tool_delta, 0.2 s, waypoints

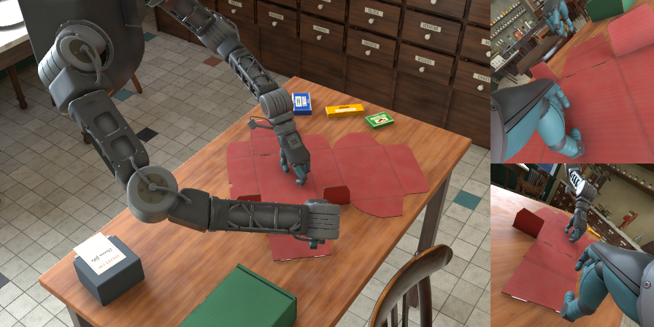R 115 1053 974, 2 99 15, 7 -15 99, 28, tips 16 17 107, 16 77 107, 6 44 74, -10 40 66. L 86 1115 1239, 2 100 -1, -51 1 86, 28, tips 16 -17 106, 16 -77 108, 6 -44 74, -10 -40 66. Base. Camera 1914, -3 65 76, 100 5 0

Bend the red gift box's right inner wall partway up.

R510477537501501498500t500500500i500500500m500500500r500500500 L503507517498500500504t502503500i499498502m500500500r500500500 B500500500
